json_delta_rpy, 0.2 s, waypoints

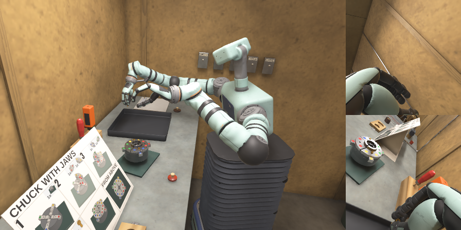R 664 -158 193, 0 0 -100, 53 85 0, 3, tips 12 28 104, 19 42 105, 6 45 105. L 591 312 388, 81 12 -57, -54 -24 -81, 20, tips 13 -23 105, 17 -56 105, 3 -55 105. Base. Camera 559 1055 678, -12 -90 -41, -99 10 6

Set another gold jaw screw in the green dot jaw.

{"right": {"position": {"x": 0.7, "y": 6.3, "z": 0.4}, "rotation": {"roll": -0.3, "pitch": 0.0, "yaw": 0.0}, "grip": 0.01, "thumb": {"thumb_x": 0.2, "thumb_y": 1.9, "thumb_z": -0.4}, "index": {"index_x": 0.3, "index_y": 1.6, "index_z": -0.2}, "middle": {"middle_x": -0.1, "middle_y": -0.5, "middle_z": -0.8}}, "left": {"position": {"x": 1.0, "y": 7.2, "z": -2.6}, "rotation": {"roll": -0.3, "pitch": 0.0, "yaw": 0.0}, "grip": 0.25, "thumb": {"thumb_x": 0.0, "thumb_y": -0.1, "thumb_z": 0.0}}, "base": {"forward": 1.0, "left": 23.7, "turn_left": 4.6}}
